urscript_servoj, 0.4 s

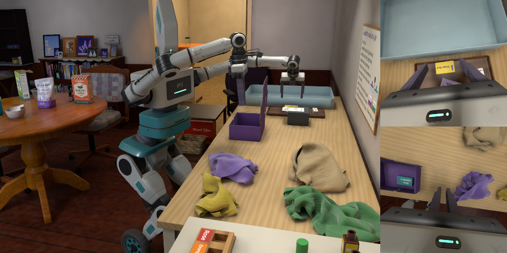R joints 123 11 -102 53 -63 101 22, 557 -98 232, 8 3 -100, 33 -94 0, 16. L joints 114 50 -124 44 -99 95 98, 494 665 95, -17 47 -86, 94 34 0, 104. Torso joints 209. Base. Camera 1245 -1409 609, -56 76 -31, 81 59 -3
servoj([2.1497, 0.1987, -1.7821, 0.9169, -1.0966, 1.7620, 0.3863]) # right
rq_move(224) # right
servoj([1.9914, 0.8805, -2.1694, 0.7755, -1.7209, 1.6587, 1.7130]) # left
rq_move(48) # left
set_torso([0.209])
set_base([0.000, 0.000, 0.0000])

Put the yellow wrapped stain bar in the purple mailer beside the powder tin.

servoj([1.9010, 0.9095, -2.1620, 0.8268, -1.7189, 1.5790, 1.7834]) # left
rq_move(64) # left
set_base([0.000, 0.000, 0.0002])
